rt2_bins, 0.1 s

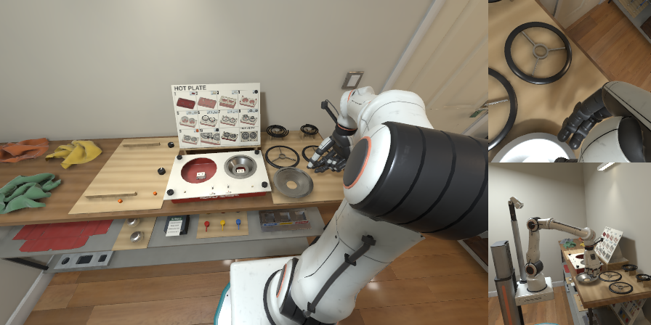R 480 -197 110, -9 56 -82, 13 -81 -57, 22, tips 21 45 177, 34 88 178, 9 89 178, -14 57 94, -31 56 85. Base. Head -5 45. Camera 22 148 621, 70 -6 -71, -9 -100 0

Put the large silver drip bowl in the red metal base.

0 128 127 127 128 128 128 214 128 128 128 128 128 128 128 128 128 128 128 128 128 128 128 128 128 128 128 128
